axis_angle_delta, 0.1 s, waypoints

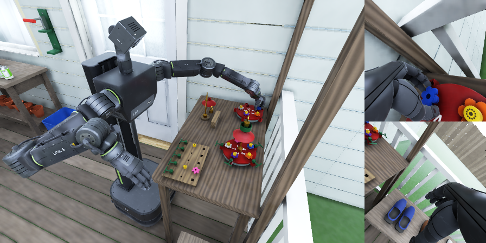R 402 -379 248, 0 0 -100, 99 17 0, 81, tips 13 -10 103, 18 89 104, 3 90 105, -11 90 102, -24 88 86. L 649 529 60, 1 2 -100, -51 -86 -3, 33, tips 12 -15 105, 20 -61 106, 5 -60 106, -8 -34 56, -18 -33 50. Base. Camera 711 -630 774, -38 68 -62, 88 48 0

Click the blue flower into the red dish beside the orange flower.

right position: 0.0 0.0 0.0; thumb: 0.0 0.0 0.0; index: 0.0 0.0 0.0; ring: 0.0 0.0 0.0
left position: 0.0 0.0 0.0; gripper: 1.7; thumb: 0.1 -0.8 -0.1; index: 0.0 0.5 -0.1; middle: 0.0 0.2 -0.1; ring: 0.0 0.0 -0.3; little: 0.1 0.0 -0.2
base: 0.1 -0.1 0.0
